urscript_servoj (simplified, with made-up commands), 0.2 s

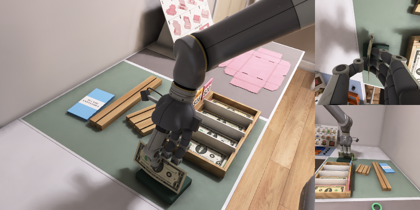R joints -14 12 -15 121 14 56 67, 507 85 76, 6 30 -95, -19 -93 -31, 0, tips 0 -9 174, 30 18 179, 0 14 177, -30 18 179. Torso joints 599. Camera 330 522 602, 33 -73 -60, -87 -48 10
servoj([-0.2508, 0.2025, -0.2688, 2.1182, 0.2383, 0.9694, 1.1646])
rq_move(255)
set_thumb([0.000, -0.009, 0.174])
set_index([0.030, 0.018, 0.179])
set_middle([0.000, 0.014, 0.177])
set_ring([-0.030, 0.018, 0.179])
set_torso([0.599])

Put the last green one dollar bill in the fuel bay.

set_index([0.030, 0.010, 0.179])
set_middle([0.000, 0.006, 0.175])
set_ring([-0.030, 0.011, 0.179])
